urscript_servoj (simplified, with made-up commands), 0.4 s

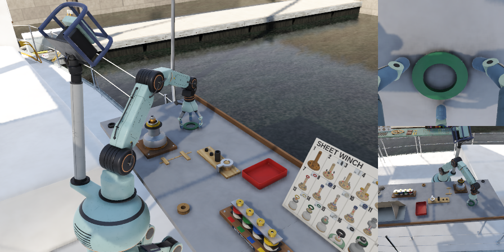R joints -7 28 79 -2 62 30, 550 70 21, 0 0 -100, 93 -37 1, 104, tips 0 -60 147, 52 30 147, -52 30 147. Torso joints 140. Base. Camera -743 -1010 941, 67 56 -49, 62 -78 -5
servoj([-0.1287, 0.4831, 1.3764, -0.0334, 1.0765, 0.5160])
rq_move(69)
set_thumb([0.000, -0.060, 0.147])
set_index([0.052, 0.030, 0.147])
set_middle([-0.052, 0.030, 0.147])
set_torso([0.140])
set_base([0.000, 0.000, 0.0000])

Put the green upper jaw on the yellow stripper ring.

servoj([-0.1290, 0.4864, 1.3834, -0.0331, 1.0650, 0.5170])
